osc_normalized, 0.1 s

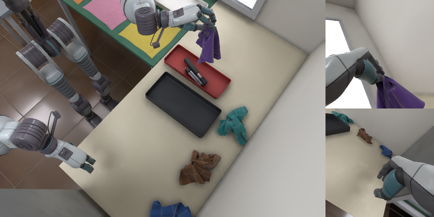R 458 -272 112, -1 0 -100, 100 8 -1, 39, tips 21 28 153, 30 88 155, 6 88 155. L 550 420 333, 64 56 -52, -38 -36 -85, 0, tips 20 -48 154, 31 -63 155, 6 -62 155. Base. Camera 784 -165 1047, -21 27 -94, 78 63 0

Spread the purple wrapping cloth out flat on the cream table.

[0.000, 0.000, 0.000, 0.000, 0.000, 0.000, 0.35, 0.000, 0.000, 0.000, 0.000, 0.000, 0.000, 0.000, 0.000, 0.000, 0.012, -0.018, 0.038, 0.011, -0.014, -0.044, 1.00, 0.000, 0.000, 0.000, 0.000, 0.000, 0.000, 0.000, 0.000, 0.000, 0.000, 0.000, 0.000]
